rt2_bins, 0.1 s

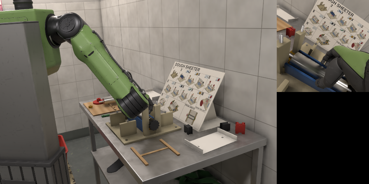R 339 -346 86, 6 4 -100, 57 -82 0, 50, tips 15 14 124, 21 79 125, 4 79 126, -13 80 122. Base. Camera -816 -555 533, 94 17 -28, 16 -98 -6

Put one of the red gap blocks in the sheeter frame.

0 128 128 128 128 128 128 120 128 128 128 128 128 128 128 128 128 128 128 128 128 128 128
